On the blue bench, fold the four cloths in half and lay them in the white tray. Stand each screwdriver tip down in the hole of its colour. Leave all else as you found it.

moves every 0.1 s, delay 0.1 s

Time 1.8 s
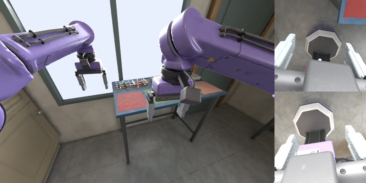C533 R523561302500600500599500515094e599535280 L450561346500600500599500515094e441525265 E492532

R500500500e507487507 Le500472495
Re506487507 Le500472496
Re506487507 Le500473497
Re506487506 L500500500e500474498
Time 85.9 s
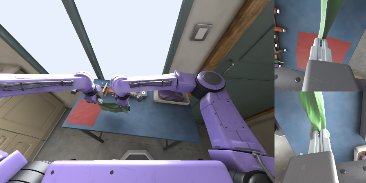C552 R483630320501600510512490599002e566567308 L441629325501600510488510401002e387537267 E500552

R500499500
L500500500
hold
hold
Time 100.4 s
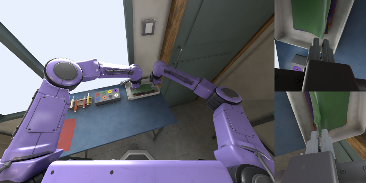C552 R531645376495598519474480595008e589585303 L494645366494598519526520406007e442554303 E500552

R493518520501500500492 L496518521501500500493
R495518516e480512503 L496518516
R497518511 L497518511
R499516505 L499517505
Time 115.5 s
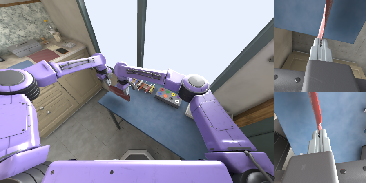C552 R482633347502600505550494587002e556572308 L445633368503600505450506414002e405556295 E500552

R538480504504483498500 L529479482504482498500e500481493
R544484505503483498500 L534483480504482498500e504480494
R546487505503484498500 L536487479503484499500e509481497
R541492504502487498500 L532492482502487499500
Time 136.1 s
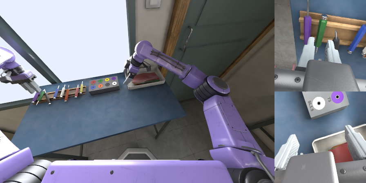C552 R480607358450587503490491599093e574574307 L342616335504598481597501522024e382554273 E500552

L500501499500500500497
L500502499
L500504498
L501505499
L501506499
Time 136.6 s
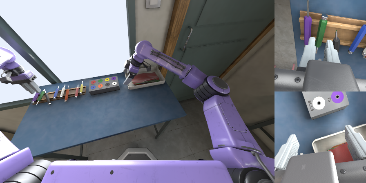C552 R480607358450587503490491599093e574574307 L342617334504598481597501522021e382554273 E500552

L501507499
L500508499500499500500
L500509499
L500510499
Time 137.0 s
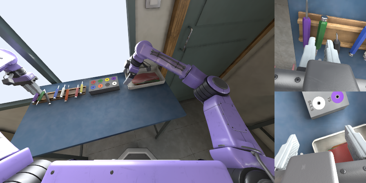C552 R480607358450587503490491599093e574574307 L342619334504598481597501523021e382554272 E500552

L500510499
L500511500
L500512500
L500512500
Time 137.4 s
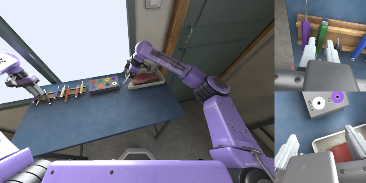C552 R480607358450587503490491599093e574574307 L342623334504598481597501523021e381556272 E500552

L500511500
L500509500
L500507500
hold
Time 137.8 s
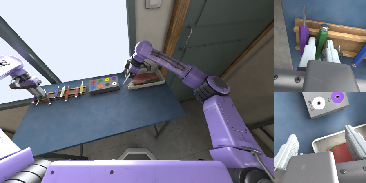C552 R480607358450587503490491599093e574574307 L342627334504598481597501523021e381557273 E500552

hold
hold
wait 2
L501500500
hold
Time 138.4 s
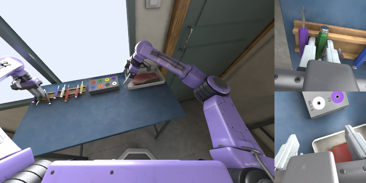C552 R480607358450587503490491599093e574574307 L342628334504598481597501523021e381557273 E500552

hold
L500499500
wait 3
L500500500500500500479
hold
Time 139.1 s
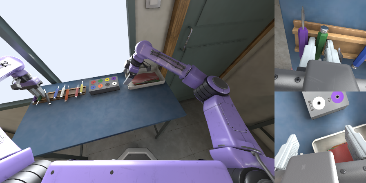C552 R480607358450587503490491599093e574574307 L342628334504598481597501523021e381557273 E500552

hold
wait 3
L501494500
L501489500e498498496
Re498503501 L500481500
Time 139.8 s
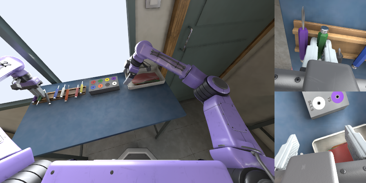C552 R480607358450587503490491599093e574574307 L342627334504598481597501523014e381557273 E500552

L500478499
L500476500502500500500
L502476501504500501500
L509476502509499503500
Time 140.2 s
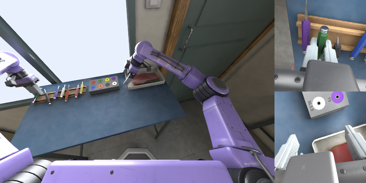C552 R480607358450587503490491599093e574575307 L342621334504598482597500523014e381555271 E500552

L518477504514498505500
L530478506518498506500
L539479508519498506500
L546480509520498506500e483508454
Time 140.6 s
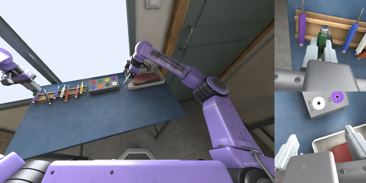C552 R480607358450587503490491599093e574575307 L347612336498600496597502525014e376550259 E500552

L550483510519498506500e481529461
L549485510519499506500e479554470
L544487511520499506500e484558482
L540488512520498506500e490549488
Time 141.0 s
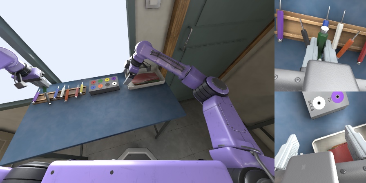C552 R480607358450587503490491599093e573575308 L364606339490598520596504528014e370558244 E500552

L539488513520498506500e495533493
L540488514520498506500e498520496
L540489516520498506500e498508499
L540490517520498506500e500499503
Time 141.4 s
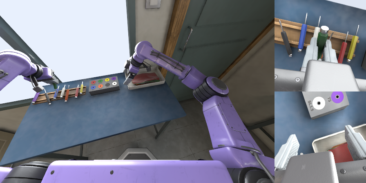C552 R480607358450587503490491599093e574575307 L378602344482589542595505532014e367572241 E500552

L540491518520498506500e502491507
L540491519520498506500e503486511
L540491519520498507500e505480516
L540491519519498507500e507476521
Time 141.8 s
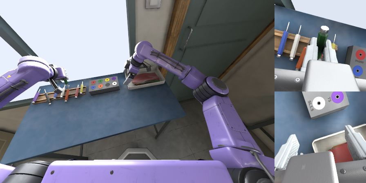C552 R480607358450587503490491599093e574575307 L392598350473574562593504536014e368569243 E500552

L540491519519499507500e510470524
L540492518519499506500e513469528
L539493517520499506500
L538495516519499506500
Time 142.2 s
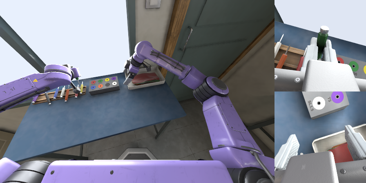C552 R480607358450587503490491599093e574575307 L406595357466555576592503539014e371559251 E500552

L538496515519499506500
L540500514516499506500
L542504512513499505500
L540509511511499504500
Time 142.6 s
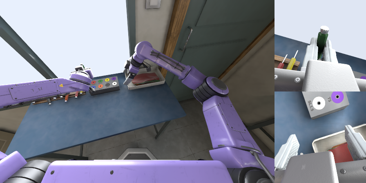C552 R480607358450587503490491599093e574575307 L420594363461534586591501541014e379550265 E500552

L534512509510499503500
L521513505508499502500
L510512502
L502509500
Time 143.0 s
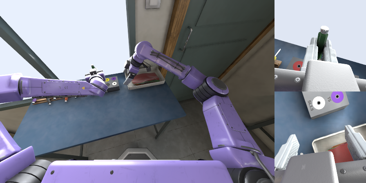C552 R480607358450587503490491599093e573575307 L432598366458521588590500543014e391547279 E500552

L500506500
L500504499
hold
hold
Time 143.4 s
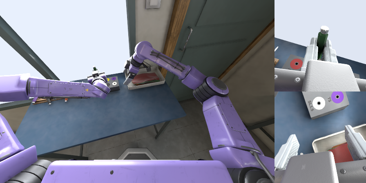C552 R480607358450587503490491599093e574575307 L432600366458520589590500543014e392548282 E500552

hold
L500500500
L500501500
L500503500
L500505500
L500505500
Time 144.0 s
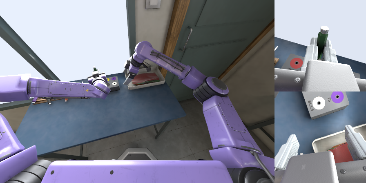C552 R480607358450587503490491599093e574575307 L432601366458520589590500543014e392548282 E500552

L500505500
L500505500
L500505500
L500504500
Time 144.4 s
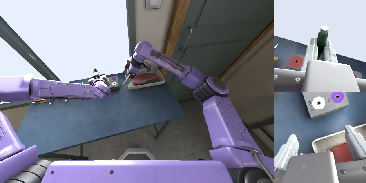C552 R480607358450587503490491599093e574575307 L432603366458520589590500543014e393549282 E500552

L500503500
hold
hold
hold
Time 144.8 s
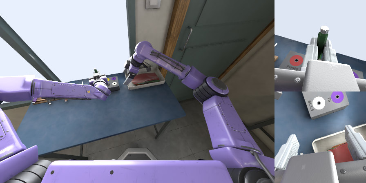C552 R480607358450587503490491599093e574575307 L432604366458520589590500543014e393549283 E500552

L500502500
L500504500
L500508499
L500509499
L500511500
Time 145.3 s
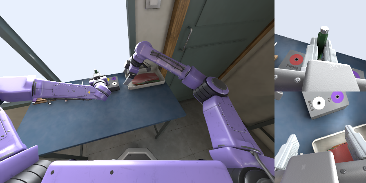C552 R480607358450587503490491599093e574575307 L432606366458520589590500543014e393549284 E500552

L500511500
L500509500
L500506500
L500504500
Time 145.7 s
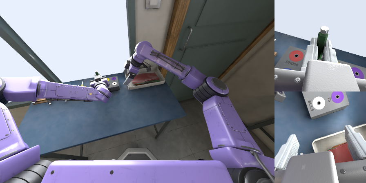C552 R480607358450587503490491599093e574575307 L432609366458520589590500543014e394551285 E500552

hold
hold
hold
L501499499501500500512
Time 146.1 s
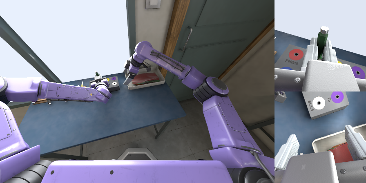C552 R480607358450587503490491599093e574575307 L432610366458520589590500543014e394551285 E500552

hold
hold
L500500500
hold
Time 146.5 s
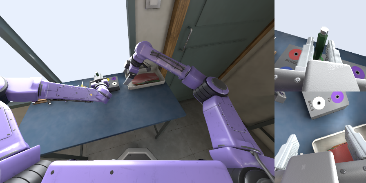C552 R480607358450587503490491599093e574575307 L433610366458519589590499543026e394552286 E500552

L500500498e498503499
L502498496e497502498
L504496492
L505492489
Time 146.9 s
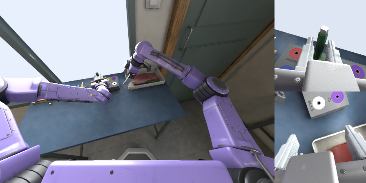C552 R480607358450587503490491599093e574575307 L433610365458519589590499543026e394552285 E500552

L506490486
L507487484
L508483482
L509480481
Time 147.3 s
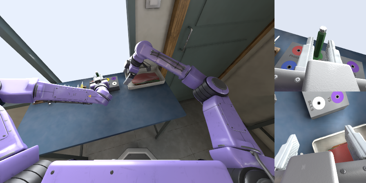C552 R480607358450587503490491599093e574575307 L435606360458519589590499543026e393551284 E500552

L508481483
L506485487
L503492493
hold
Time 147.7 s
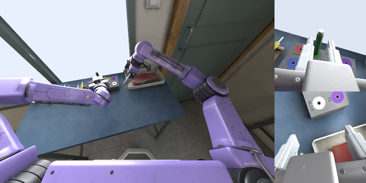C552 R480607358450587503490491599093e574575308 L438600355458519589590499543026e392548282 E500552

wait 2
R501500500
R503500500 B500500501
L498500499 B500500504
R503500501500501500500 L496500498 B500500507
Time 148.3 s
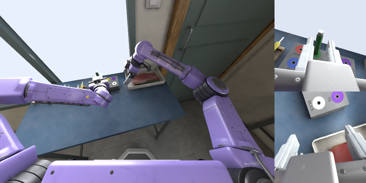C552 R480607358450587503490491599093e574575307 L438599354458519589590499543026e392548281 E500552

R503500501 L494499497500499500500 B500500509
R505500501500501500500 L494500497 B500500511
R508500500500502500500 L494500498 B500500513
R511500501 L495500498500499500500 B500500514
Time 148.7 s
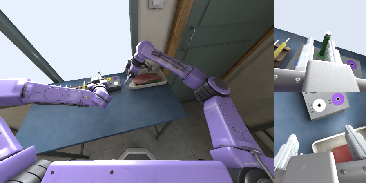C552 R482607359450587503491491599093e575575307 L436599354457519588590499543026e391548280 E500552

R513499501500503500500 L495500498 B500500516
R516499502500503500500 L495500497500498500500 B500500518
R517500501500503500500 L495500497 B500500519
R519500502500504500500 L496499497 B500500520
